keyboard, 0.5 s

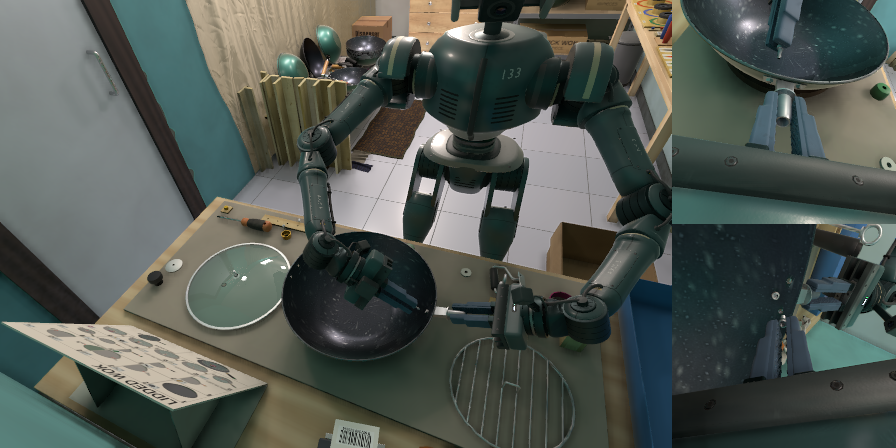R 84 634 407, 81 47 -36, 57 -78 27, 7. L 178 643 385, -84 41 36, 39 0 92, 14. Base. Camera 748, -7 69 72, 100 10 0

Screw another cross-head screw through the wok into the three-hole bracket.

R> d4 f2 s3 k36 q20 j16 x2 L> x14
